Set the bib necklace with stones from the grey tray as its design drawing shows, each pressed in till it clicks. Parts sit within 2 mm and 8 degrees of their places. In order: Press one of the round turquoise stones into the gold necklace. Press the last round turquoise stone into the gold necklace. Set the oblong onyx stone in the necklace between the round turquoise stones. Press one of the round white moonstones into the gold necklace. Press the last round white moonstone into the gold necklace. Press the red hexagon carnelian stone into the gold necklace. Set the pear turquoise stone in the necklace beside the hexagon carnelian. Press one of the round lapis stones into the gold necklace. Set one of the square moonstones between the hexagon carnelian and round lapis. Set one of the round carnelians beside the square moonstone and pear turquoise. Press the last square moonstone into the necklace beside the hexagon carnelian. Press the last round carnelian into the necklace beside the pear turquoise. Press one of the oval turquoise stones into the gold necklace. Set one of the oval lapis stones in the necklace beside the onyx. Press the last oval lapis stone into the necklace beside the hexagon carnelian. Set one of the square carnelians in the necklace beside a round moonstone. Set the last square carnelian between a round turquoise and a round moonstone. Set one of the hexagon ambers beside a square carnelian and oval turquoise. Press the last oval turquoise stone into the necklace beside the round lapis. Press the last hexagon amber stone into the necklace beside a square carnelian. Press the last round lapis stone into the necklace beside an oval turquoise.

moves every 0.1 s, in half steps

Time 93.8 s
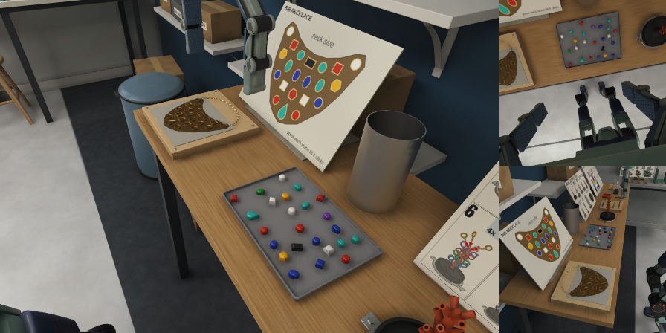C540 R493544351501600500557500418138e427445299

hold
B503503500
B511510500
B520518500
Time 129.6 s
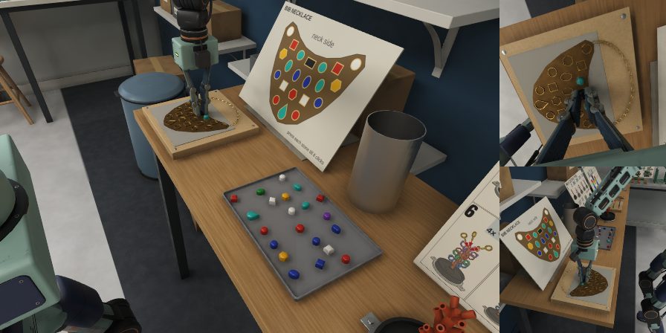C540 R469610445500600501586499552010e448486378

R500496500
hold
R500494500
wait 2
R500496500500500500510
R500498500500500500505
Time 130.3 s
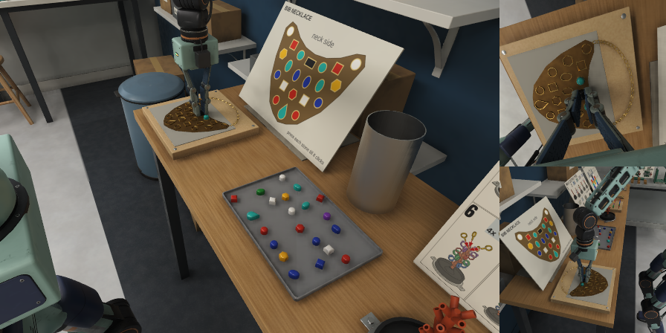C540 R469610445500600501586499552011e448485378

R500500500
hold
hold
R501500498
R500498500
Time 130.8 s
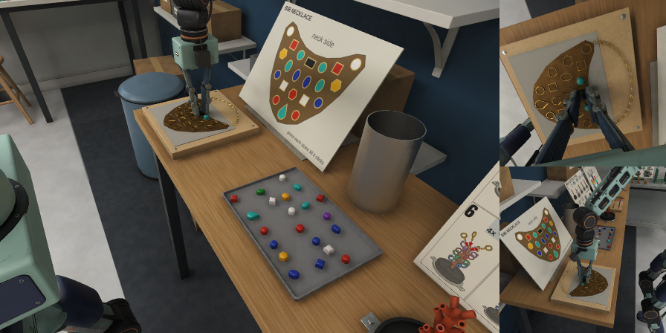C540 R469610445500600501586499552015e448486378

R500496500
R500488500
R501480498500500500504
R508472491
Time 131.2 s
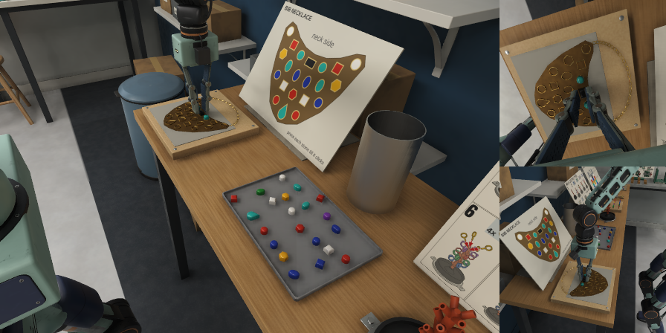C540 R469608445500600501586499552015e448484377

R518466478
R533466460
R548466446
R558470434500502500500
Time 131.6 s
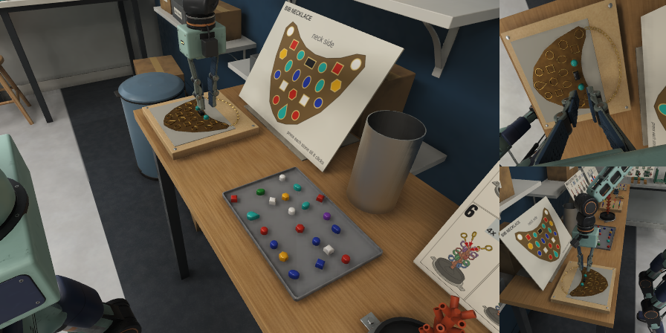C540 R476600437501600501586499552019e451477370

R562474429
R566478424
R567484423
R568492421
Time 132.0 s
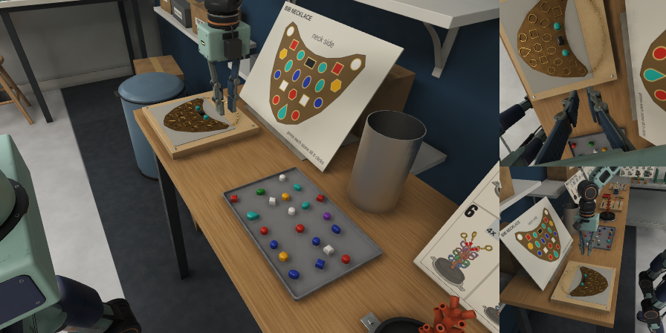C540 R490595420500600501586499551019e456470359

R567500423498502499500
R567508423
R567516423
R570522423497500500500
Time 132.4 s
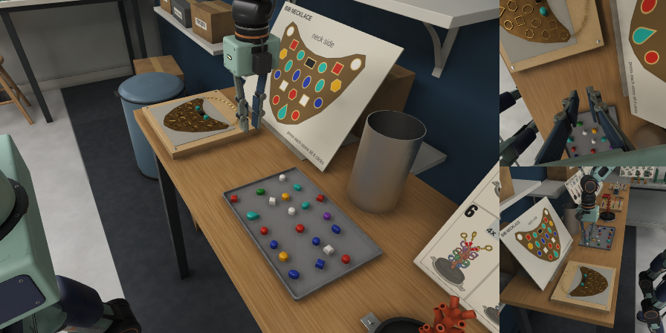C540 R505596403501600501587499550019e463468351

R564528426
R561534433498502499500
R551536441e530516489
R539538457
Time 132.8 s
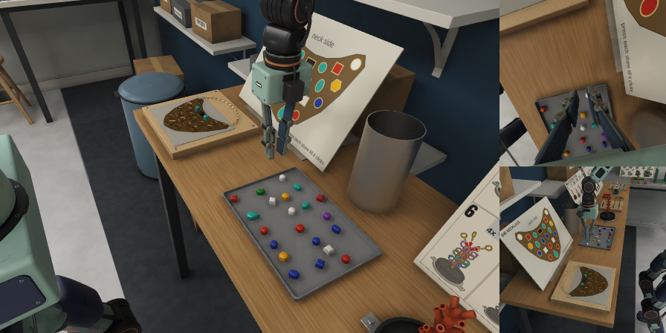C540 R518603388501600500587499550019e471471347

R523538472
R514530486
R505520494
R500510500
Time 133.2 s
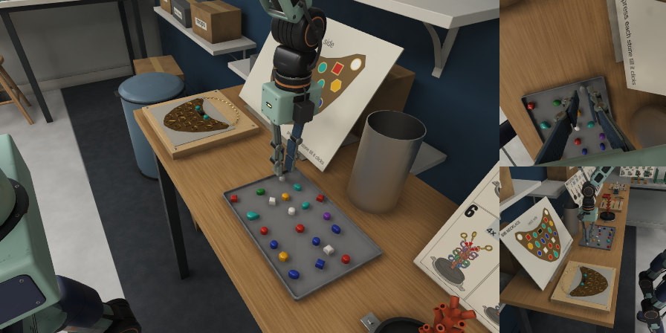C540 R521610384501600499587499550019e475474347

R499506502
hold
hold
hold
R500506503
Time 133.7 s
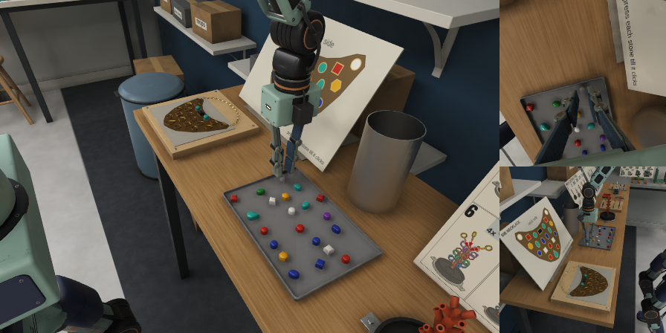C540 R521611384501600499587499550019e475475347

R500512503503500500500
R500516503
R500514500
R499510502
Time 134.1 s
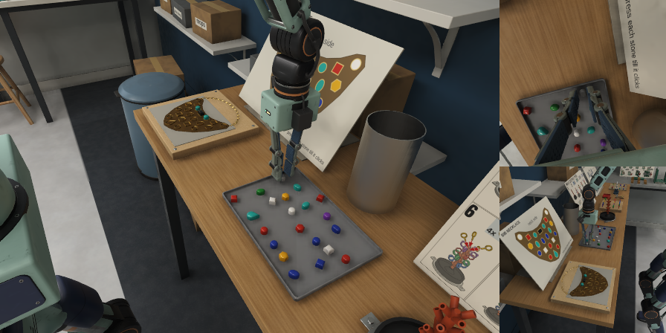C540 R521613384501600501587499550019e477476347

R500508500
R500506500
hold
R500502500
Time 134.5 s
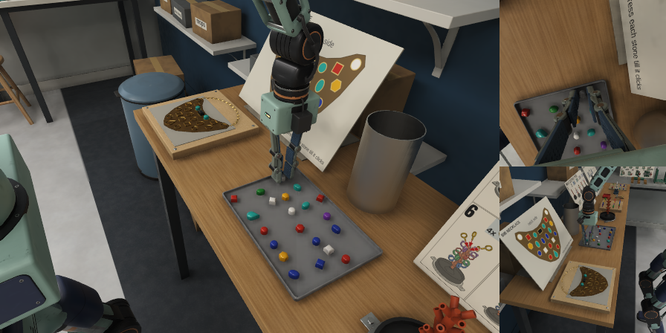C540 R521615385501600501587498550019e477477348

R500500500500500500481
R500500500
hold
hold
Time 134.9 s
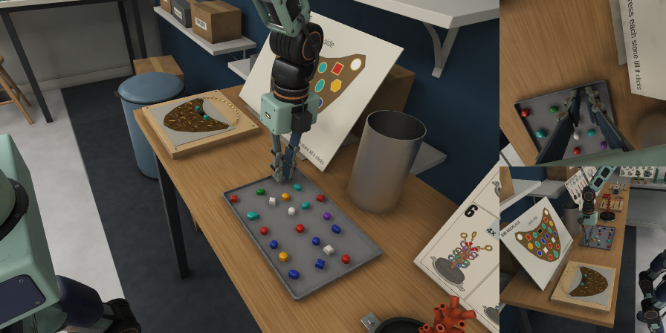C540 R521615385501600501587498550013e477477348

hold
hold
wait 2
R500494500
R500486500
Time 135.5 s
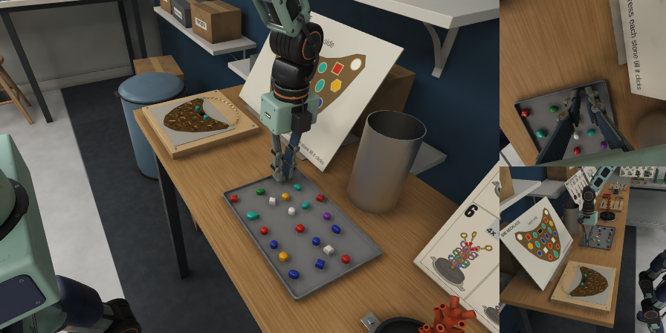C540 R521614385501600501587498550013e477477348

R500476500
R499468502
R491462511500502500500
R481462523499506502500
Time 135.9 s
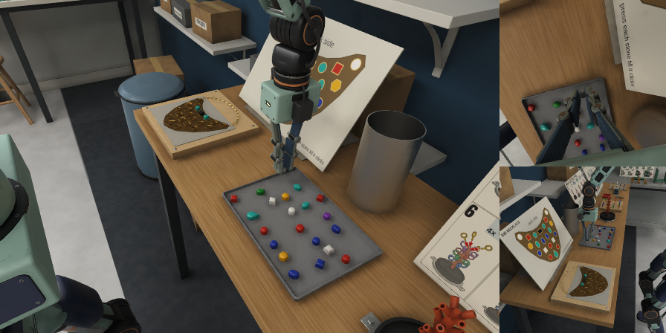C540 R520608385501600501587498549013e474473346

R467462546499508502500
R456464562500512500500
R447466576500516500500
R442468582500518500500
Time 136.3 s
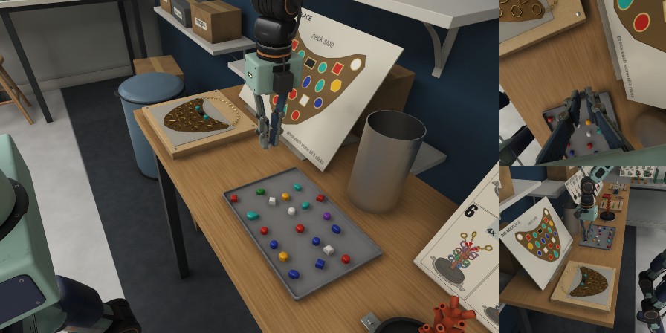C540 R511600398501600501591499541013e467470351

R438470587500520500500
R438472587500520500500
R438478587500520500500
R437486588502520501500
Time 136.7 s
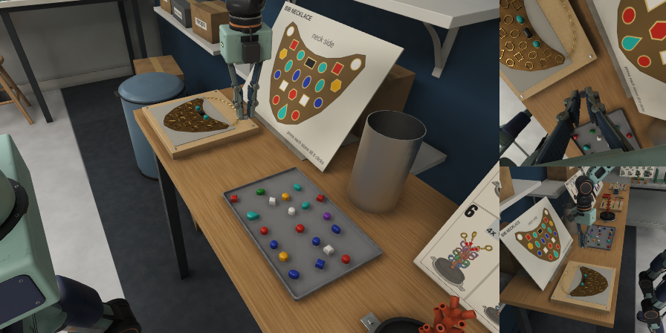C540 R498594417502600500596498527013e457470360

R439492589502520501500e462522549
R437496591502520501500
R434504591500520500500
R437510591500520500500
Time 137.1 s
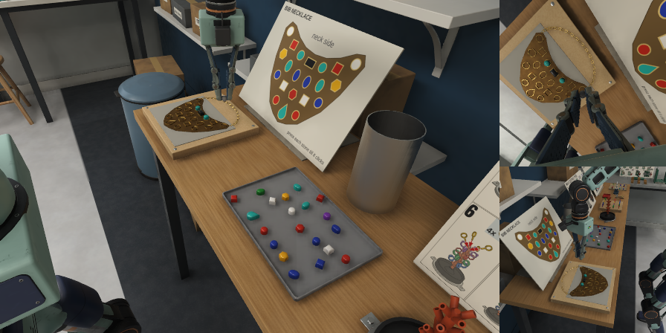C540 R484593437501600500599499511013e449476371

R439516589500520500500
R437520588503520500500
R442524582503520500500
R450528573503520500500
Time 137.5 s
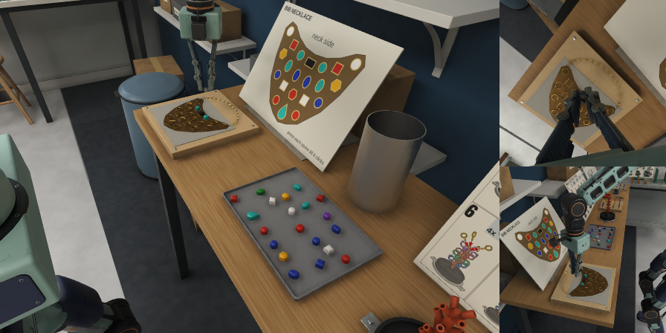C540 R471597456501600500600499496013e443489382

R462534555502516501500
R474534538502514501500
R486528520503510500500
R496520507501506498500
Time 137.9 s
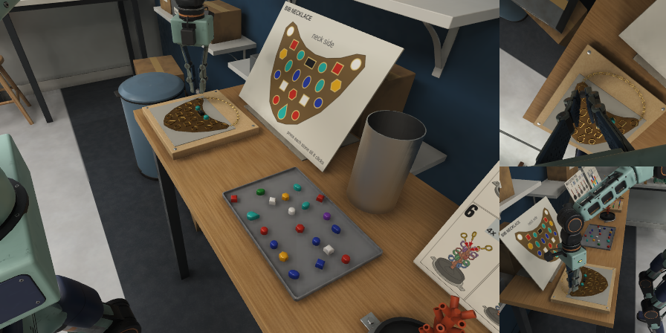C540 R465604465501600500599499486013e440499388

R500512500
R500506500
hold
hold
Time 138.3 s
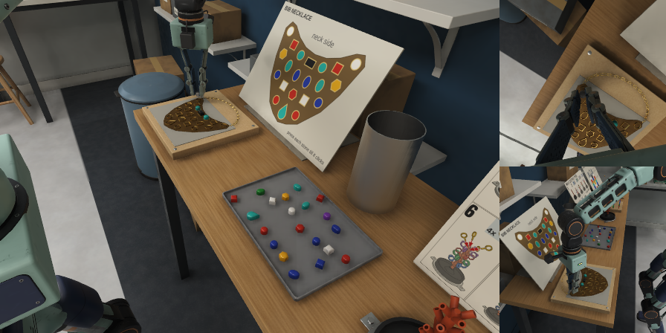C540 R465606465501600500599499484013e440500388

R502508501
R502514501
R502516501
R500512500
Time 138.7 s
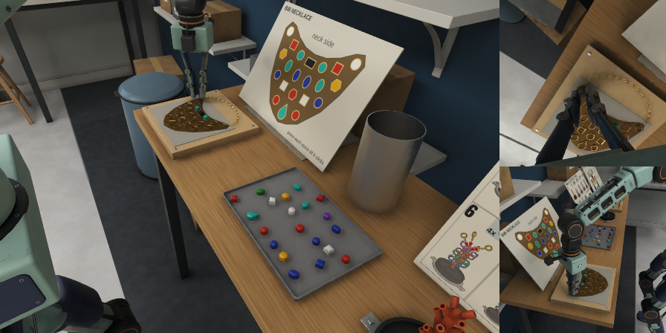C540 R465608466501600500599499484013e440501389

R500508500
R500506500
R500508500
R500512500
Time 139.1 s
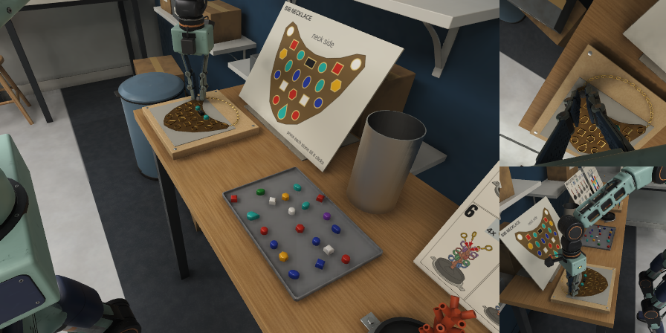C540 R465609466501600500599499484013e440502389

R500518500
R500524500500500500500
R500526500
R500528500
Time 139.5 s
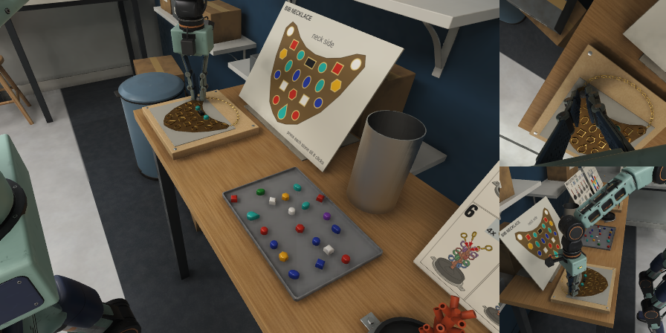C540 R465609466502600501599499484013e440503389

hold
hold
hold
R500516500
R500506500
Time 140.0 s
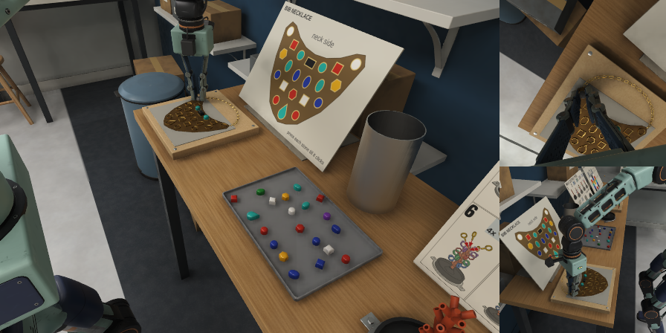C540 R465610466502600501599499485013e440503389

R500500500
R500496500
hold
R500494500
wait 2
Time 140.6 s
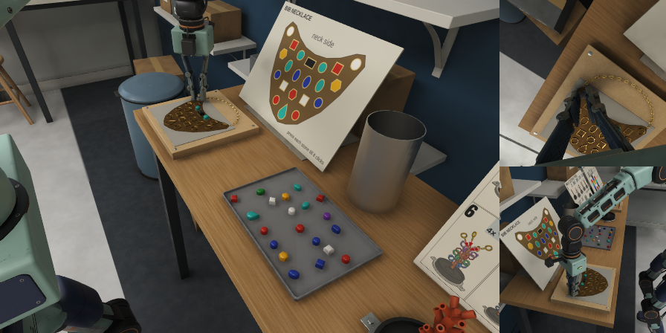C540 R465610466501600501599499484013e440502389

R500498500500500500510
R500500500500500500505
hold
hold
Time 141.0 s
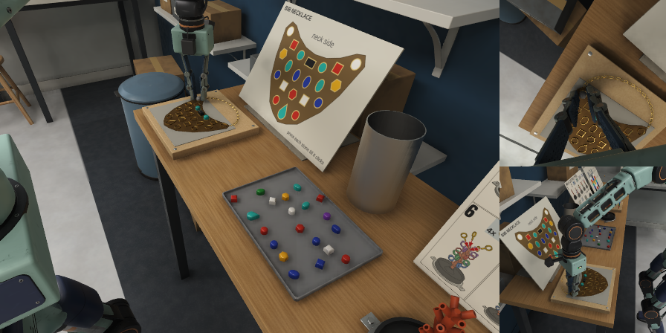C540 R465609466501600501599499484018e440502389

hold
R500500500
R500498500
R501496498
R500488497
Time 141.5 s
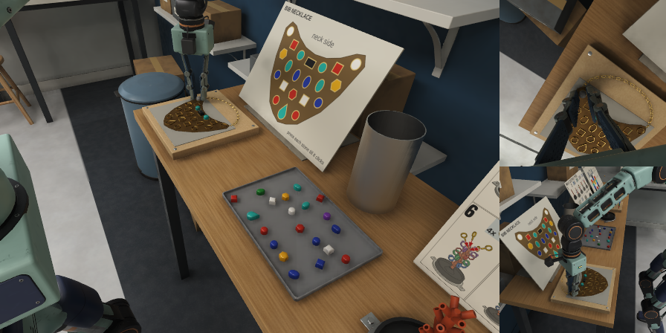C540 R465609466501600501599499484018e440502389

R500480497
R506474487500502500500
R516470472500504500500
R530468452500508500500
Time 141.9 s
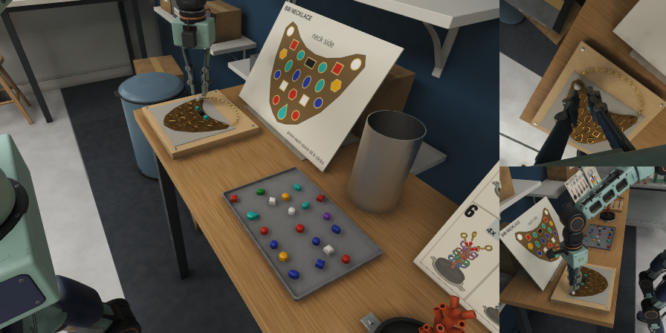C540 R467603461501600501598499482018e440496386

R538472433500512500500
R545476418500516500500
R551476410499520502500
R554478407499522502500
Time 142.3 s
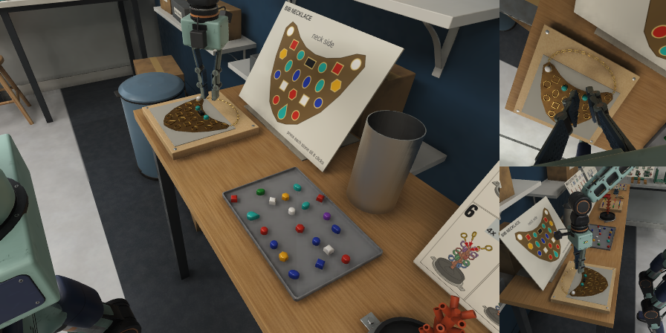C540 R478597443501600501595499469018e444481377

R554482407497522500500
R551486407498522499500e508458460
R551488407500522500500
R551492407499522502500
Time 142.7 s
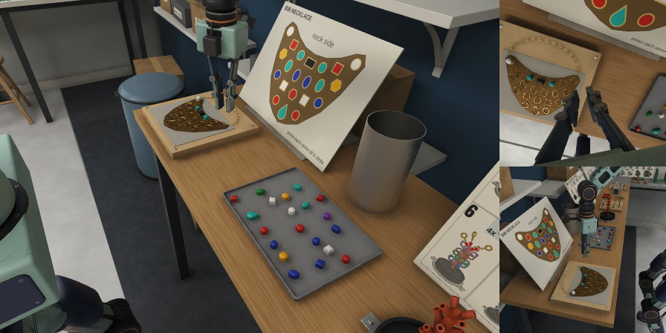C540 R489594422501600502589500454018e447471366

R554496407497522500500
R554500407497522500500
R554504407500524500500
R554508407500524500500
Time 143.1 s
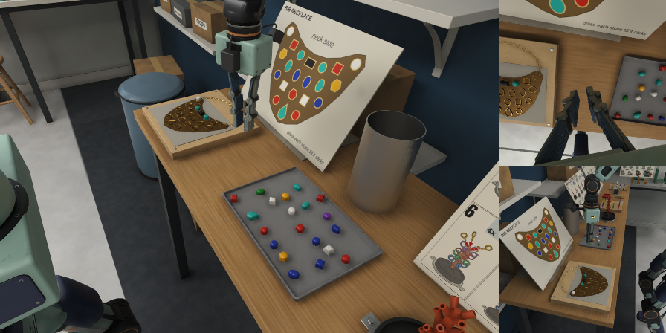C540 R501595402501600501579500439018e451465358

R552512406499522502500
R554514407497522500500
R553518409498522499500
R553522409500522500500
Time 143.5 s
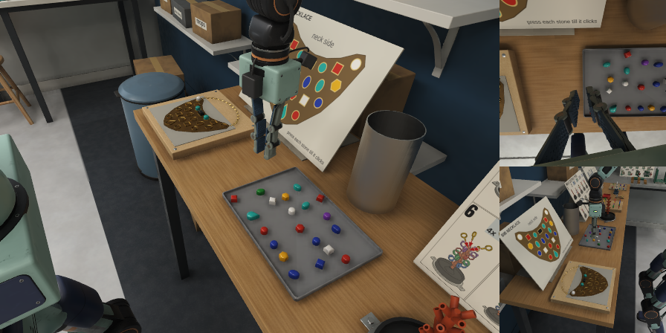C540 R512598381501600501568500426018e458464351

R553524409500522500500
R548528415500522500500
R542530428500522500500
R533534442498518499500
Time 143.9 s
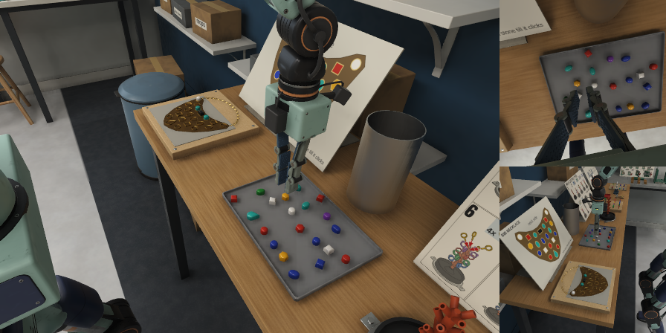C540 R522604364501600501555500416018e467466345

R525536461498514499500
R512530479500510500500e516518508
R505520494500506500500e508512509
R499510502
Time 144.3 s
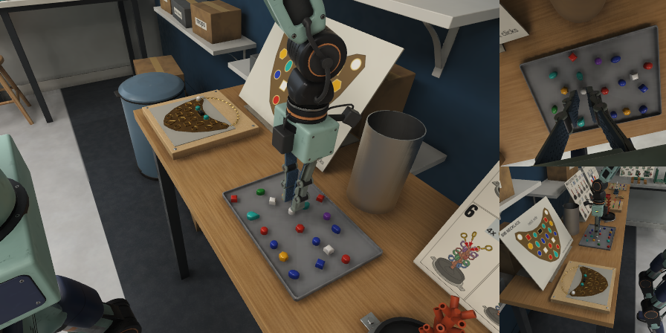C540 R524610360501600501549500413018e471470345

R500504500
R500502500
hold
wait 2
R500506500
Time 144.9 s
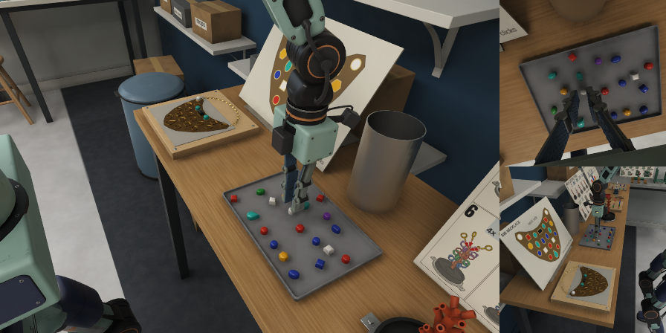C540 R524610360501600500549500413018e472470346

R501512498498500499500
R501516498
R500514500
R500510500
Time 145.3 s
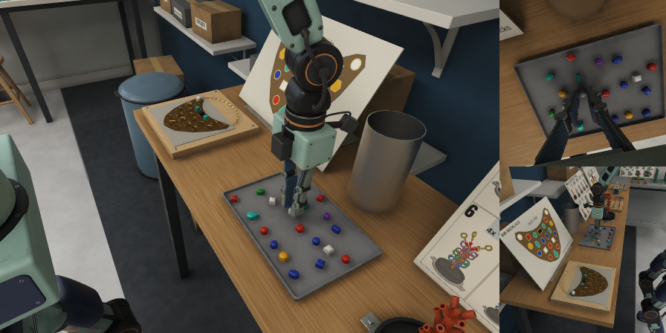C540 R524614359502600500549499413018e473472347

R500508500
R500506500
hold
hold
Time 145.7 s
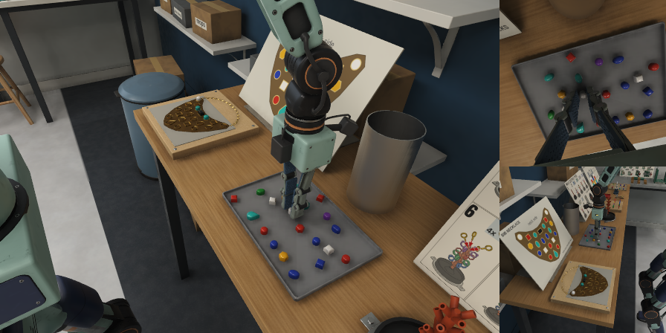C540 R524615359502600500549499413018e474473347

R500500500500500500482
hold
hold
hold
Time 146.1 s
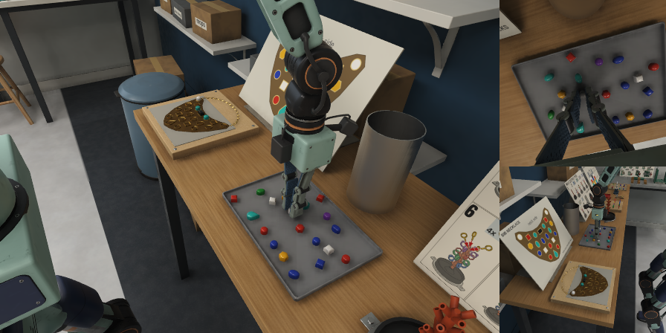C540 R524615359502600500549499413013e474473347

hold
hold
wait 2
R500494500
R500486500
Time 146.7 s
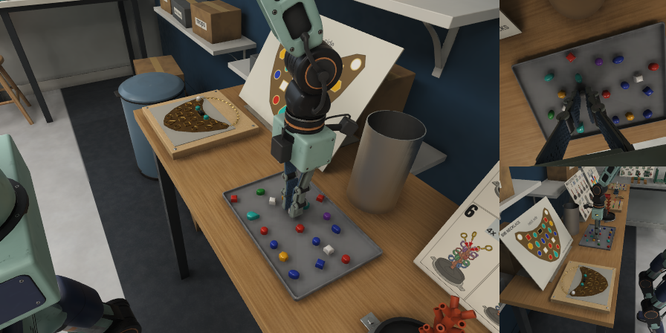C540 R524615359501600500549499413012e473473347

R500476500
R499468502
R494464511500498500500
R486462523500496500500
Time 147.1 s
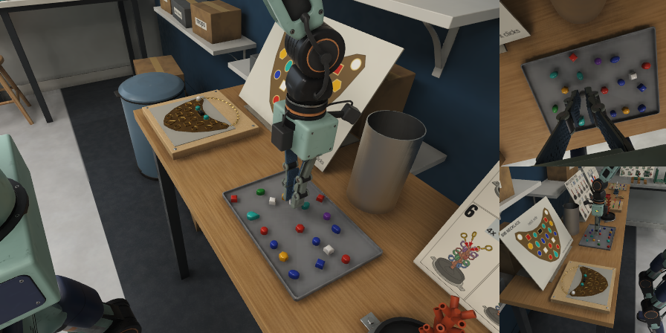C540 R524608360502600500550499413012e470469346

R475462542499492502500
R466462560499488502500
R457462576500484500500
R452464585500482500500
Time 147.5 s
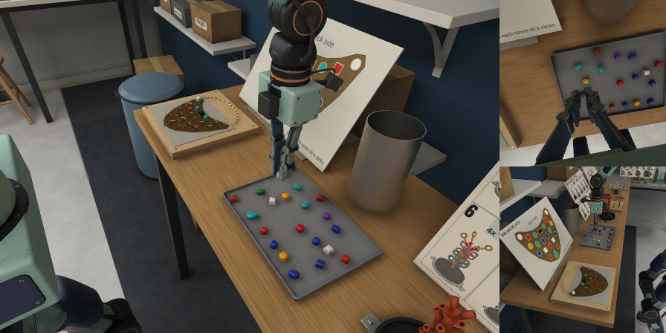C540 R517599373501600500557499418012e461465348

R451468590500482500500
R451474590500482500500
R450482591502482501500
R450488591502482501500
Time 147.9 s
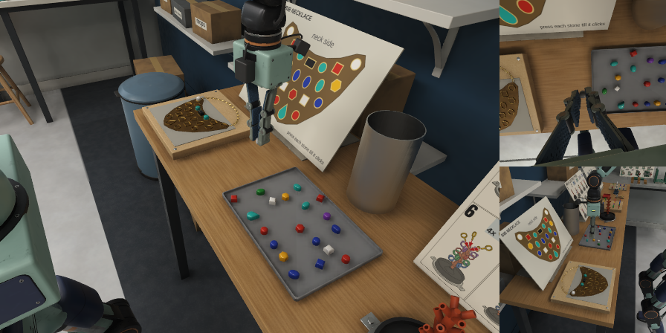C540 R508594390502600500566499425012e453464354

R449498593500482500500
R450506591500482500500
R450514591502482501500e479526545
R451520590503482500500
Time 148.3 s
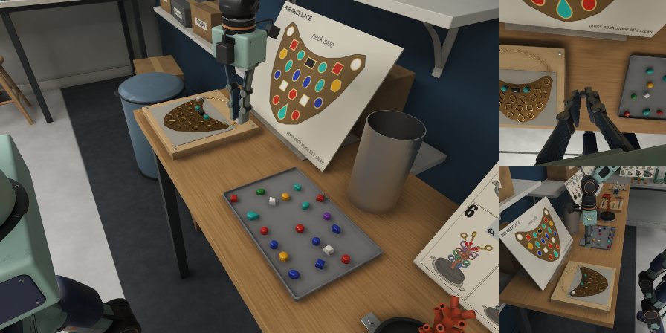C540 R495594413501600500577499436012e449468363

R454524584501482498500
R460528573501482498500
R471534554502484501500
R479536537502486501500
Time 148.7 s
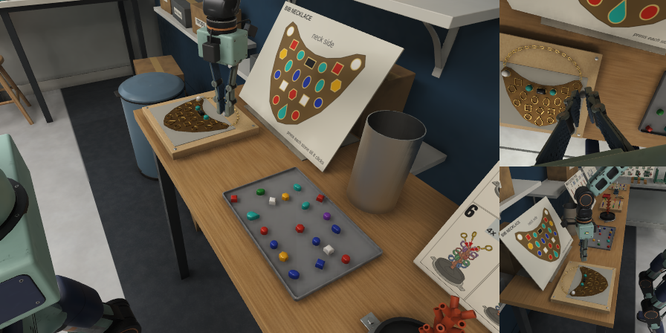C540 R487600429502600500585499447012e446476372

R489530519503490500500
R498520506
R500510500502498501500
R500506500
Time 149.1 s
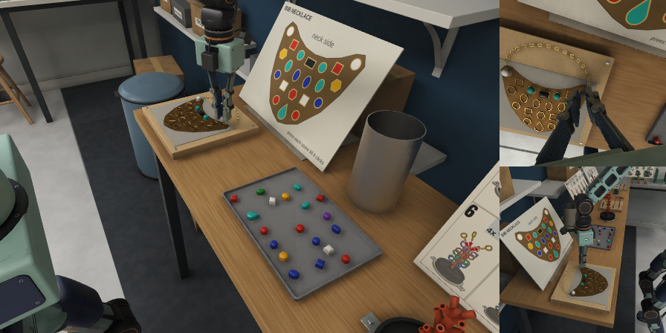C540 R485605431501600501587499452012e447479374

R500502500
hold
hold
R501506498
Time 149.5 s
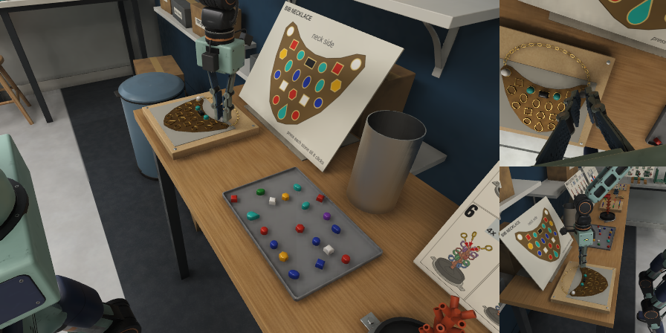C540 R485606431501600501588500452012e447479374

R501514498
R501514498
R500510500
R500508500
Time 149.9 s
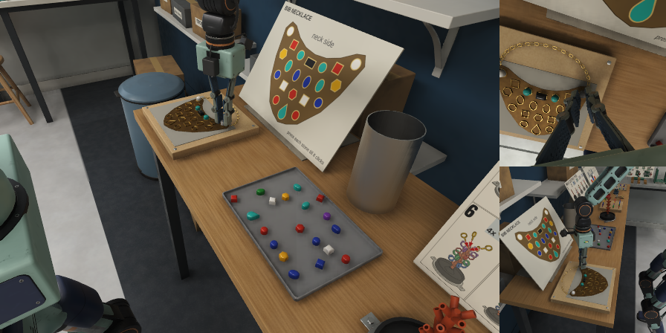C540 R486608431501600501588500452012e448481375

R500508500
R500510500
R500512500
R500518500
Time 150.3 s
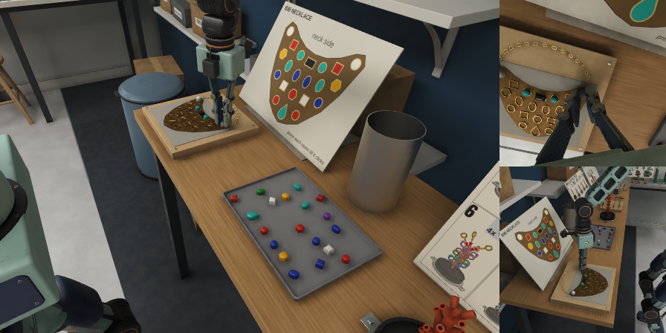C540 R486609431501600501588500452012e448481375

R500524500
R500526500
R500528500
hold
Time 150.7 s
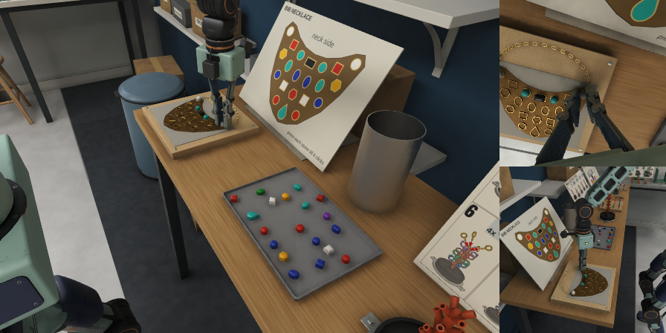C540 R486610431501600501588500452013e449482375

hold
R500516500
R500506500
R500500500
R500496500
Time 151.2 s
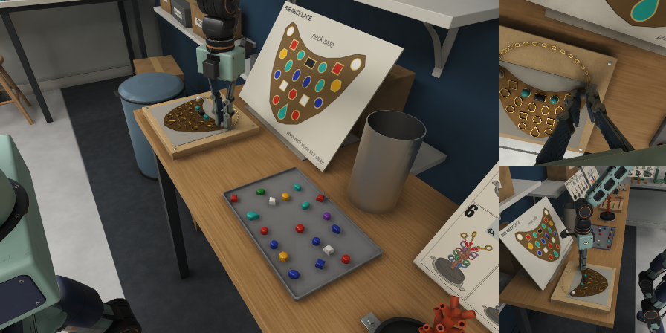C540 R486610431501600501588500452013e448482375

hold
R500494500
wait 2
R500498500500500500510
R500500500500500500505
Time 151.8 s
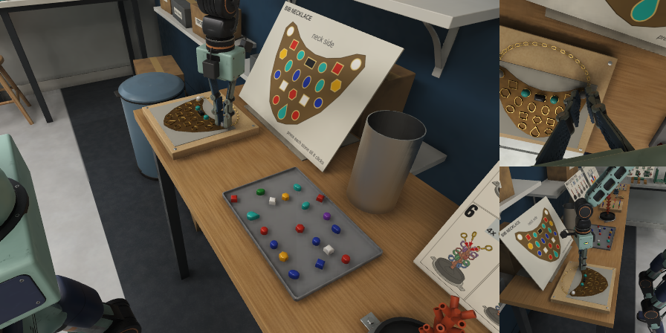C540 R486610431501600501588500452016e448481375

hold
hold
hold
R500498500
hold
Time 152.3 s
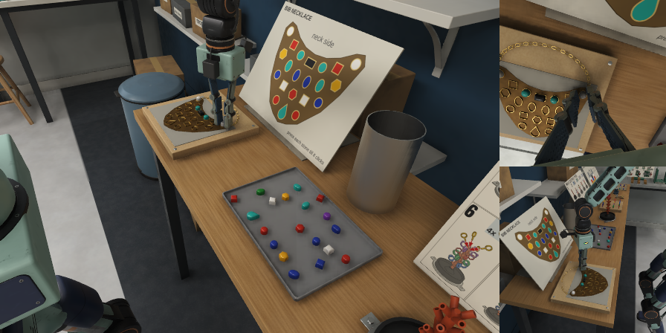C540 R486610431501600501588500452018e448481375

R500496500
R500490500
R501480496500500500503
R506472487
